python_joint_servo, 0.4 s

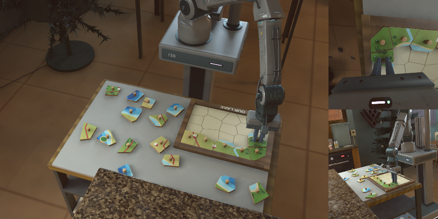R joints -55 51 -19 94 23 39 15, 473 365 829, 0 -1 -100, 16 -99 1, 11. Torso joints 543. Base. Camera 1380 305 1864, -66 -22 -72, -32 95 0
arm.servo_j([-0.954, 0.891, -0.326, 1.646, 0.400, 0.673, 0.260])
arm.gripper.move(0.011)
torso.move(0.543)
base.move(0.000, 0.000, 0.000)

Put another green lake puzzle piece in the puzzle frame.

arm.servo_j([-0.952, 0.902, -0.322, 1.639, 0.402, 0.668, 0.260])
arm.gripper.move(0.000)
